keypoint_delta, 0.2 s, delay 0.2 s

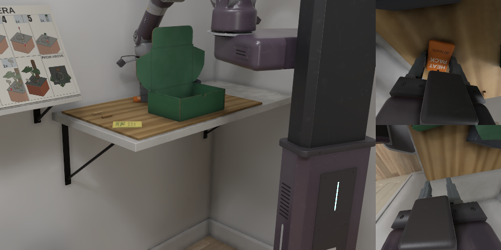R 193 249 1713, 0 100 0, -73 0 68, 39. L -156 409 1694, 0 100 0, 15 0 -99, 60. Base. Camera 434, 1 29 96, 100 -3 0

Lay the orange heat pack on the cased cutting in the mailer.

R500500500 L500500500500500504501500495 B500500500
